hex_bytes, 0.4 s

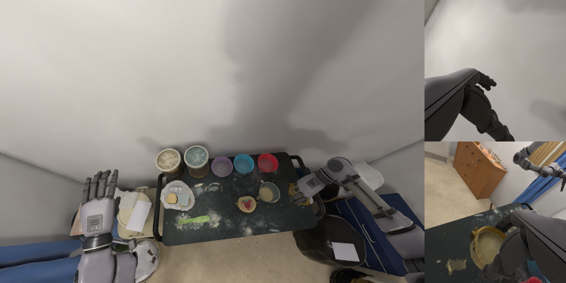R 427 721 146, -1 100 0, -85 0 -52, 76, tips 15 1 124, 25 91 125, 5 92 125, -12 43 55, -28 40 50. L -328 487 123, -30 49 82, -11 84 -54, 96, tips 15 12 123, 26 -105 124, 5 -106 125, -16 -106 122, -40 -102 103. Base. Head -10 58. Camera 852, 0 85 53, 100 0 0

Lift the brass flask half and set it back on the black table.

879797B4E7FF80F7C35D1800800800800800800800800800800800800800800800800800800800800800000800800800800800800800800800800800800800800800800800800800800
